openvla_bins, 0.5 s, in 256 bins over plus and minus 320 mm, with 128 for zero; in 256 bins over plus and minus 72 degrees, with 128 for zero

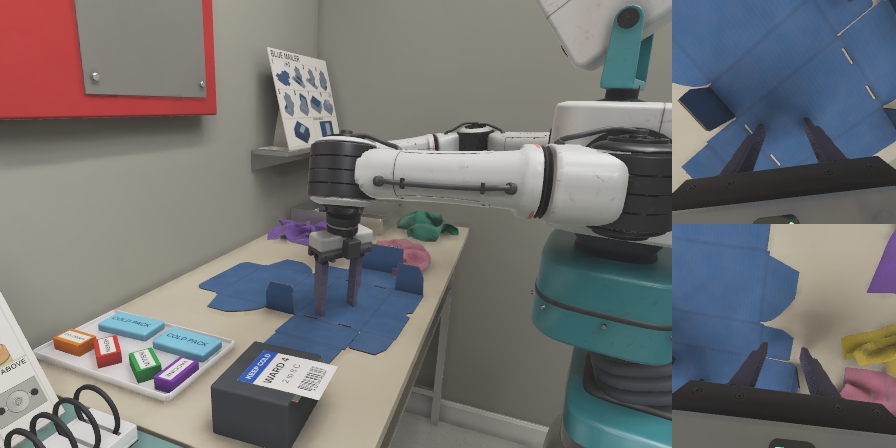R 2 79 1155, -15 96 23, 40 -16 91, 60. L 1 171 935, -7 95 32, 81 -13 57, 71. Base. Camera 429, 3 -96 -27

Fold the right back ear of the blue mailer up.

128 133 128 128 129 128 120 128 128 128 128 128 128 139 128 128 128
